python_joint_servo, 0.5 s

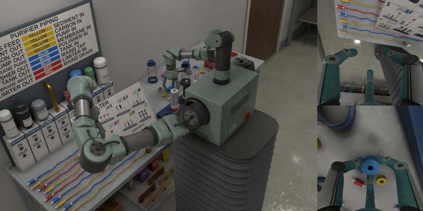R joints 72 39 -82 63 -130 96 57, 594 -343 820, 0 0 -100, -46 89 0, 39, tips 0 -27 147, 25 14 147, -24 14 148. L joints 131 79 -105 115 -126 140 -66, 346 434 1122, 1 0 -100, 64 -77 1, 69, tips 0 43 147, 37 -21 147, -37 -21 147. Torso joints 378. Base. Camera -566 963 2017, 56 -57 -60, -74 -67 -6
right.servo_j([1.253, 0.685, -1.434, 1.095, -2.268, 1.673, 0.995])
right.gripper.move(0.039)
right.move_thumb(0.000, -0.027, 0.147)
right.move_index(0.025, 0.014, 0.147)
right.move_middle(-0.024, 0.014, 0.148)
left.servo_j([2.287, 1.387, -1.836, 2.013, -2.203, 2.442, -1.151])
left.gripper.move(0.069)
left.move_thumb(0.000, 0.043, 0.147)
left.move_index(0.037, -0.021, 0.147)
left.move_middle(-0.037, -0.021, 0.147)
torso.move(0.378)
base.move(0.000, 0.000, 0.000)

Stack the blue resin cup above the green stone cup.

right.servo_j([1.324, 0.725, -1.451, 1.173, -2.267, 1.750, 0.997])
right.gripper.move(0.023)
right.move_thumb(0.000, -0.019, 0.143)
right.move_index(0.014, 0.008, 0.141)
right.move_middle(-0.013, 0.008, 0.142)
left.servo_j([2.288, 1.387, -1.836, 2.014, -2.204, 2.443, -1.152])
left.gripper.move(0.070)
left.move_index(0.037, -0.022, 0.147)
left.move_middle(-0.037, -0.022, 0.147)
